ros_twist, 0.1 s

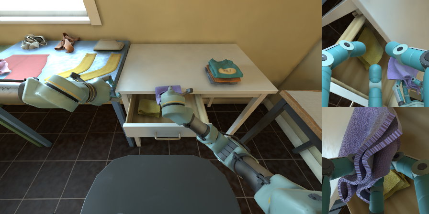R 574 -42 829, 80 0 -60, -60 0 -80, 10, tips 0 -17 145, 9 7 143, -8 7 143. L 510 202 930, 76 -15 -64, 63 -11 77, 30, tips 0 23 147, 19 -11 147, -19 -11 147. Base. Head 0 49. Camera 103 2 1295, 66 0 -75, 0 -100 0

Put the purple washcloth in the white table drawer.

right_twist: {linear: {x: -0.046, y: -0.060, z: -0.003}, angular: {x: 0.00, y: 0.17, z: 0.00}}
right_gripper: {position: 0.000}
right_thumb: {thumb_x: 0.000, thumb_y: 0.000, thumb_z: 0.000}
right_index: {index_x: 0.000, index_y: 0.000, index_z: 0.000}
right_middle: {middle_x: 0.000, middle_y: 0.000, middle_z: 0.000}
left_twist: {linear: {x: 0.000, y: 0.000, z: 0.000}, angular: {x: 0.00, y: 0.00, z: 0.00}}
left_gripper: {position: 0.029}
left_thumb: {thumb_x: 0.000, thumb_y: 0.000, thumb_z: 0.000}
left_index: {index_x: 0.000, index_y: 0.000, index_z: 0.000}
left_middle: {middle_x: 0.000, middle_y: 0.000, middle_z: 0.000}
cmd_vel: {linear: {x: 0.000, y: 0.000}, angular: {z: 0.00}}
head: {pan: 0.00, tilt: 0.00}
